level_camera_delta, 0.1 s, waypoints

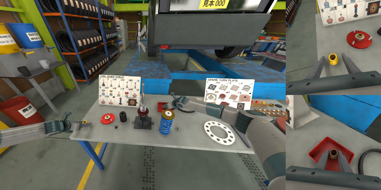R 215 635 684, -29 73 62, 91 0 42, 36. L -461 639 485, 13 73 67, 98 0 -19, 70. Base. Head 0 36. Camera 661, 0 59 81, 100 0 0

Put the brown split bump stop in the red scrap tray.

R500500500500499500530 L499500500500500500461 B500500500 E499500
